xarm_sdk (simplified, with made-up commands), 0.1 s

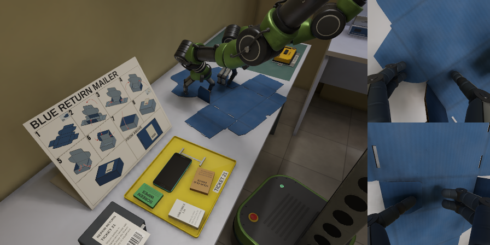R 543 -26 22, -5 30 -95, -12 94 30, 44, tips 0 -31 131, 12 30 130, -12 30 131. L 602 102 21, 24 -15 -96, -63 -78 -4, 89, tips 0 54 145, 12 -52 147, -12 -52 147. Base. Camera -49 808 667, 54 -52 -66, -68 -73 1
right.set_servo_cartesian([543.3, -25.9, 22.2, 162.4, -0.6, -172.3])
right.set_gripper_position(300)
right.move_thumb(0.0, -31.4, 130.9)
right.move_index(11.5, 30.0, 130.3)
right.move_middle(-11.5, 30.3, 131.0)
left.set_servo_cartesian([601.9, 102.5, 21.0, -177.8, -16.2, -39.6])
left.set_gripper_position(598)
left.move_thumb(0.0, 53.8, 145.3)
left.move_index(11.5, -52.1, 146.8)
left.move_middle(-11.5, -51.8, 146.6)
base.move(0.0, 0.0, 0.0)

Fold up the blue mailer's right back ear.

right.set_servo_cartesian([545.5, -64.0, 56.6, 163.8, -0.1, -172.8])
right.set_gripper_position(335)
right.move_thumb(0.0, -36.6, 132.3)
right.move_index(11.5, 30.6, 130.3)
right.move_middle(-11.5, 30.4, 130.9)
left.set_servo_cartesian([600.0, 103.3, 6.6, -177.2, -16.2, -39.8])
left.set_gripper_position(574)
left.move_thumb(0.0, 49.4, 146.4)
left.move_index(11.5, -52.4, 147.1)
left.move_middle(-11.5, -53.5, 147.8)
